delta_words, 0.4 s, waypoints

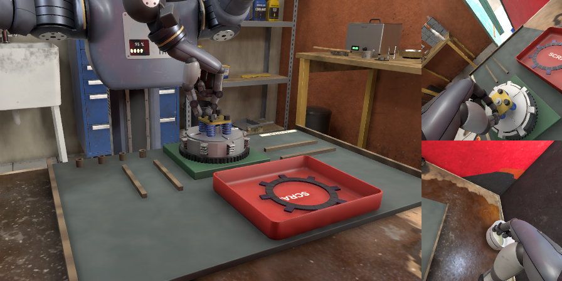R -341 -29 505, 0 100 0, 1 0 -100, 96, tips 15 -12 123, 21 106 124, 4 106 125, -13 107 122, -28 104 102. L -11 160 678, 0 100 0, -94 0 -35, 0, tips 15 -36 124, 16 -56 125, 6 -44 71, -10 -40 63, -21 -39 57. Camera 268, 1 31 95, 100 -2 0

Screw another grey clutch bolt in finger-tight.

R right 0 L near 1 cw 45t501488496i502512496m500500495r500500495l500499497
